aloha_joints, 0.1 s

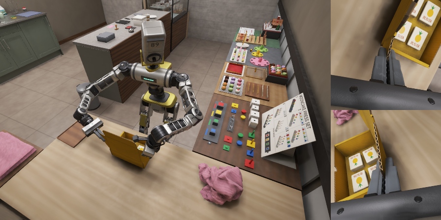R joints 60 40 -55 83 114 -53 -51, 559 -76 1003, 24 88 -42, 96 -28 -4, 2. L joints 79 33 -55 65 89 -98 -48, 569 192 1029, 5 -41 -91, -98 -21 4, 2. Torso joints 402. Base. Camera 957 467 1780, -67 -27 -69, -38 93 0
[1.380, 0.582, -0.953, 1.131, 1.550, -1.706, -0.836, 0.02, 1.046, 0.694, -0.961, 1.442, 1.982, -0.931, -0.898, 0.02, 0.402, 0.000, 0.000, 0.000]

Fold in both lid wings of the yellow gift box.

[1.346, 0.633, -0.946, 1.275, 1.512, -1.652, -0.567, 0.00, 1.080, 0.803, -1.102, 1.665, 1.757, -0.656, -0.522, 0.00, 0.402, 0.000, 0.000, 0.000]
